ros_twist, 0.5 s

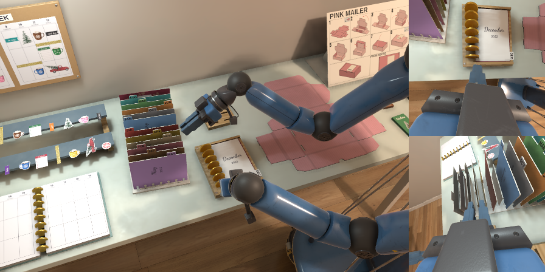R 699 -306 146, 76 22 -61, 11 -97 -21, 13. L 579 -113 94, 3 -57 -82, -100 -5 0, 0. Base. Camera 759 470 1035, -10 -64 -77, -99 12 3

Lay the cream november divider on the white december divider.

right_twist: {linear: {x: 0.055, y: 0.018, z: -0.044}, angular: {x: -0.01, y: 0.01, z: 0.00}}
right_gripper: {position: 0.013}
left_twist: {linear: {x: 0.000, y: 0.000, z: 0.000}, angular: {x: 0.00, y: 0.00, z: 0.00}}
left_gripper: {position: 0.000}
cmd_vel: {linear: {x: 0.000, y: 0.000}, angular: {z: 0.000}}
